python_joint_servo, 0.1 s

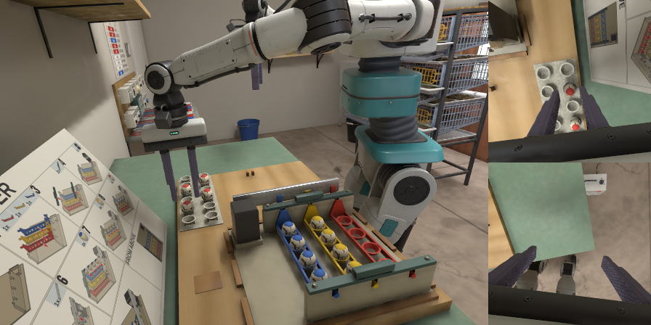R joints 95 28 -79 101 -83 102 -106, 430 -95 247, 0 0 -100, 0 -100 0, 128. L joints 93 48 -111 60 -78 75 -60, 559 431 82, 0 0 -100, 94 34 0, 39. Torso joints 385. Base. Camera 323 987 396, 15 -91 -39, -99 -13 -7
right.servo_j([1.659, 0.494, -1.375, 1.765, -1.447, 1.787, -1.849])
right.gripper.move(0.128)
left.servo_j([1.627, 0.846, -1.943, 1.047, -1.366, 1.307, -1.052])
left.gripper.move(0.039)
torso.move(0.385)
base.move(0.000, 0.000, 0.000)

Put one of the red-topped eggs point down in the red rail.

right.servo_j([1.659, 0.494, -1.375, 1.766, -1.446, 1.787, -1.848])
left.servo_j([1.586, 0.836, -1.942, 1.030, -1.369, 1.270, -1.058])
